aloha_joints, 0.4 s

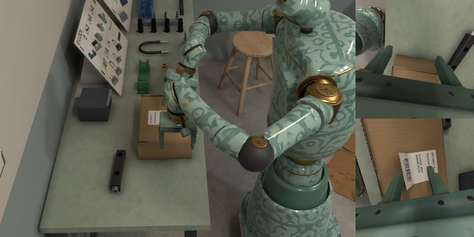R joints 84 25 -76 108 -147 93 -43, 514 1 980, 38 34 -86, 91 4 42, 47. L joints 104 49 -88 104 131 -115 3, 497 240 1018, 4 0 -100, 100 -1 4, 85. Torso joints 298. Base. Camera 503 1275 2058, -1 -74 -67, -100 2 -1
[1.819, 0.857, -1.536, 1.815, 2.286, -2.003, 0.044, 0.77, 1.461, 0.429, -1.320, 1.893, -2.574, 1.615, -0.754, 0.43, 0.298, 0.000, 0.000, 0.000]

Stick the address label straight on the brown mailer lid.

[1.819, 0.857, -1.536, 1.816, 2.287, -2.003, 0.045, 0.77, 1.682, 0.103, -1.472, 1.277, -2.313, 1.916, -1.049, 0.61, 0.298, 0.000, 0.000, 0.000]
